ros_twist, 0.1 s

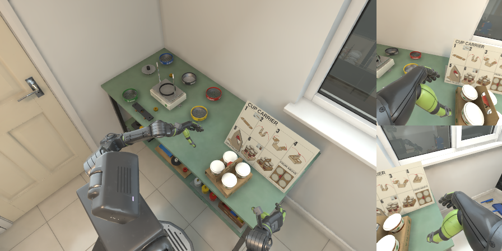R 504 -256 191, 37 60 -71, 86 -52 0, 86, tips 15 -4 124, 21 97 125, 4 97 125, -13 97 122, -28 97 106. L 495 195 207, 36 -61 -71, -86 -51 0, 86, tips 15 4 125, 21 -98 126, 4 -97 126, -13 -98 122, -28 -97 106. Base. Camera 56 -347 1266, 34 48 -81, 79 -61 -3

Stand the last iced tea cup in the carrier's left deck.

right_twist: {linear: {x: 0.006, y: -0.067, z: 0.001}, angular: {x: 0.01, y: -0.01, z: -0.05}}
right_gripper: {position: 0.087}
right_thumb: {thumb_x: 0.000, thumb_y: 0.000, thumb_z: 0.000}
right_index: {index_x: 0.000, index_y: 0.000, index_z: 0.000}
right_middle: {middle_x: 0.000, middle_y: 0.000, middle_z: 0.000}
right_ring: {ring_x: 0.000, ring_y: 0.000, ring_z: 0.000}
right_little: {little_x: 0.000, little_y: 0.000, little_z: 0.000}
left_twist: {linear: {x: 0.005, y: 0.054, z: 0.000}, angular: {x: 0.02, y: 0.01, z: 0.06}}
left_gripper: {position: 0.086}
left_thumb: {thumb_x: 0.000, thumb_y: 0.000, thumb_z: 0.000}
left_index: {index_x: 0.000, index_y: 0.000, index_z: 0.000}
left_middle: {middle_x: 0.000, middle_y: 0.000, middle_z: 0.000}
left_ring: {ring_x: 0.000, ring_y: 0.000, ring_z: 0.000}
left_little: {little_x: 0.000, little_y: 0.000, little_z: 0.000}
cmd_vel: {linear: {x: 0.000, y: 0.000}, angular: {z: 0.00}}
